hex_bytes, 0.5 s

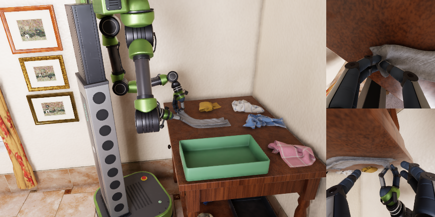R 25 718 1352, 40 56 72, -87 0 49, 89, tips 0 -54 146, 12 52 147, -12 53 147. L 63 747 1499, -7 99 9, 62 11 -77, 0, tips 0 6 142, 12 -6 144, -12 -7 144. Base. Camera 1542, -2 43 90, 100 5 0

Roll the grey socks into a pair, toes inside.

8007FB80380080080049C8008008008008008008008008007F97F4813800800800FFF800800800800800800800800800800800800
